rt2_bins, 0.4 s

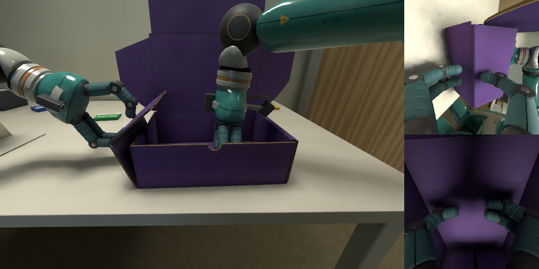R 502 -38 4, -1 11 -99, -100 -5 0, 42, tips 0 -30 129, 12 30 130, -12 29 130. L 497 135 79, 8 -86 -50, -4 -50 86, 30, tips 0 24 129, 12 -23 131, -12 -23 131. Base. Head 0 24. Camera 191 0 197, 91 0 -41, 0 -100 0

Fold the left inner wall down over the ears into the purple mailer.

0 128 128 128 128 128 128 159 128 128 128 128 128 128 128 128 128 129 106 125 144 127 130 193 128 128 128 128 128 128 128 128 128 128 128 128 128 128
